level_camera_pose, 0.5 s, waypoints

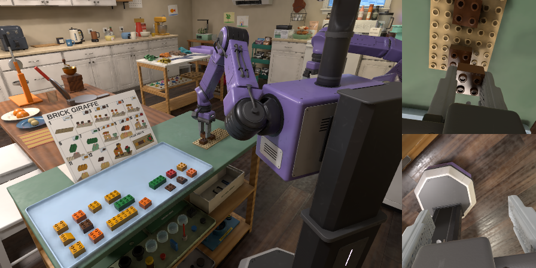R 501 327 1049, 0 100 0, 94 0 33, 94. L 10 548 1056, 0 100 -1, 75 -1 -66, 30. Base. Camera 618, -1 46 89, 100 2 0
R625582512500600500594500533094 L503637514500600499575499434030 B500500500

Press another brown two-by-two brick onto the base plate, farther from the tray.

L523638542500600500576500435021
